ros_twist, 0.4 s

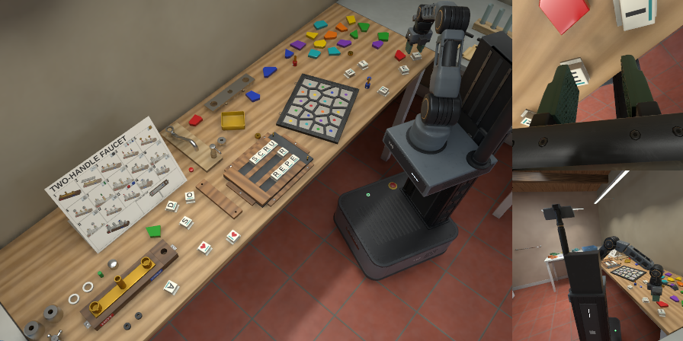R -178 -458 87, 1 0 -100, -98 20 -1, 45. Base. Camera 1080 772 1419, -20 -54 -82, -93 37 -1

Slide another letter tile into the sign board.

twist: {linear: {x: -0.111, y: -0.045, z: -0.034}, angular: {x: -0.01, y: 0.01, z: 0.14}}
gripper: {position: 0.045}
cmd_vel: {linear: {x: 0.000, y: 0.000}, angular: {z: 0.000}}
